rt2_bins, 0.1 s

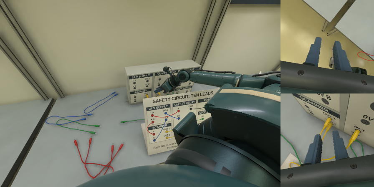R 422 -487 169, 64 18 -75, 27 -96 0, 22. L 325 417 368, 46 1 -89, 1 -100 0, 25. Base. Head -41 40. Camera 94 -56 586, 58 -50 -64, -65 -76 0

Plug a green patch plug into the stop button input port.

0 132 146 125 129 124 153 203 128 128 128 128 128 128 198 128 128 128 128 128
